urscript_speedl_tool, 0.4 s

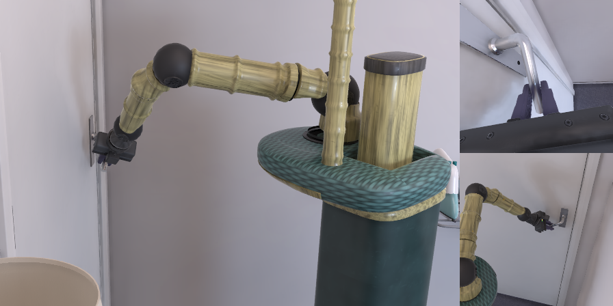R -341 630 1842, -40 64 65, 92 32 25, 16. Camera 1596, 1 31 95, 100 -3 0

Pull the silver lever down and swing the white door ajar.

speedl(in_tool([-0.001, 0.017, -0.011, -0.03, -0.01, 0.03]), a=5)
rq_move(254)
